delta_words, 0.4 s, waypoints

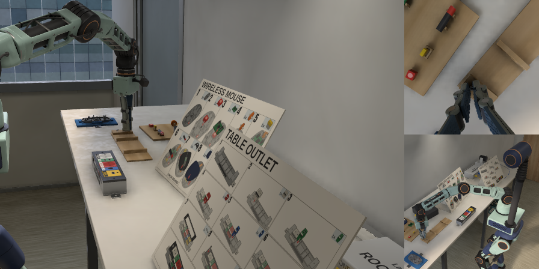R -259 466 1728, 1 100 0, -27 0 -96, 8. Base. Camera 502, 1 27 96, 100 -3 0

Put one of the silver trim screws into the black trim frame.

R left 1 up 60 near 12 ccw 1 close 8 B500500500
